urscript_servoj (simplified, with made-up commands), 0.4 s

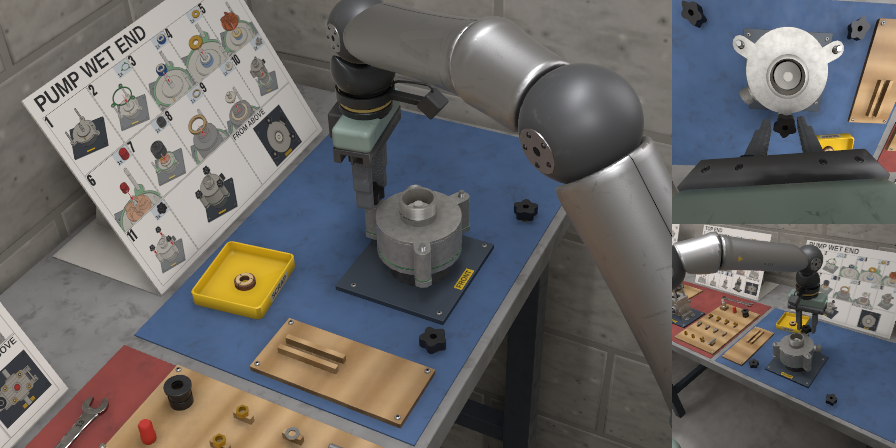R joints 13 32 -18 75 10 74 141, 571 -245 976, 0 0 -100, -13 99 0, 37. Torso joints 406. Camera 71 607 1714, 43 -65 -62, -87 -49 -8
servoj([0.2355, 0.5571, -0.3105, 1.3090, 0.1693, 1.2991, 2.4601])
rq_move(168)
set_torso([0.406])

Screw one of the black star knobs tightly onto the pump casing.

servoj([0.3426, 0.5447, -0.1406, 1.3077, 0.0761, 1.2932, 1.6270])
